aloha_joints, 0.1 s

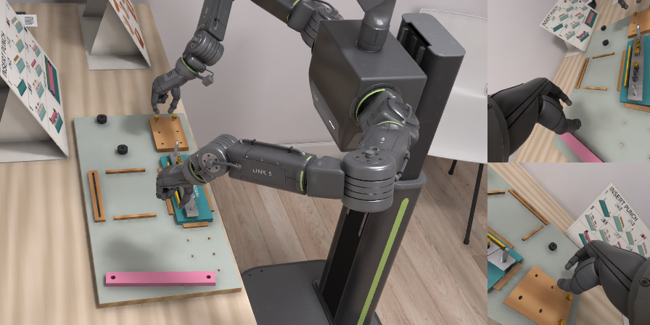R joints 110 59 -124 129 47 -61 85, 478 -205 120, 1 1 -100, 100 0 1, 11, tips 13 23 105, 13 56 105, 5 37 62, -8 34 55, -18 33 50. L joints 117 56 -125 108 95 -38 8, 536 198 173, 1 0 -100, -76 65 -1, 18, tips 12 -18 104, 13 -60 106, 6 -37 62, -9 -34 55, -18 -33 50. Torso joints 688. Base. Camera 827 1305 1208, -29 -73 -62, -96 26 14
[2.044, 0.981, -2.174, 1.878, 1.665, -0.657, 0.147, 0.22, 0.012, -0.018, 0.104, 0.013, -0.060, 0.106, 0.006, -0.037, 0.062, -0.009, -0.034, 0.055, -0.018, -0.033, 0.050, 1.922, 1.023, -2.170, 2.247, 0.826, -1.061, 1.485, 0.14, 0.013, 0.023, 0.105, 0.013, 0.056, 0.105, 0.005, 0.037, 0.062, -0.008, 0.034, 0.055, -0.018, 0.033, 0.050, 0.688, 0.000, 0.000, 0.000]

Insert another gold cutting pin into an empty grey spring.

[2.040, 0.980, -2.176, 1.876, 1.662, -0.653, 0.148, 0.22, 0.012, -0.019, 0.104, 0.012, -0.060, 0.105, 0.006, -0.037, 0.062, -0.009, -0.034, 0.055, -0.018, -0.033, 0.050, 1.840, 1.206, -2.165, 2.184, 0.781, -0.950, 1.294, 0.14, 0.013, 0.023, 0.105, 0.013, 0.056, 0.105, 0.005, 0.037, 0.062, -0.008, 0.034, 0.055, -0.018, 0.033, 0.050, 0.690, 0.000, 0.000, 0.000]
